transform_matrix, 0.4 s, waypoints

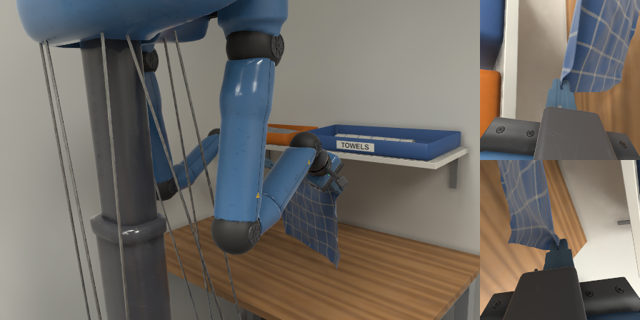R 447 -174 283, 74 6 -66, 66 -24 71, 2. L 570 167 281, 63 -59 -50, -50 18 -85, 2. Camera -565 -805 623, 69 69 -20, 70 -71 -5
right matrix: 0.116 0.657 0.745 0.447 0.969 -0.241 0.061 -0.174 0.220 0.714 -0.664 0.283; gripper: 0.002
left matrix: -0.592 -0.501 0.632 0.570 -0.785 0.181 -0.592 0.167 0.182 -0.846 -0.500 0.281; gripper: 0.002

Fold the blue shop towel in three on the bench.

right matrix: 0.130 0.699 0.703 0.408 0.964 -0.254 0.074 -0.164 0.231 0.669 -0.707 0.247; gripper: 0.000
left matrix: -0.563 -0.611 0.557 0.533 -0.796 0.220 -0.564 0.184 0.222 -0.761 -0.610 0.245; gripper: 0.000
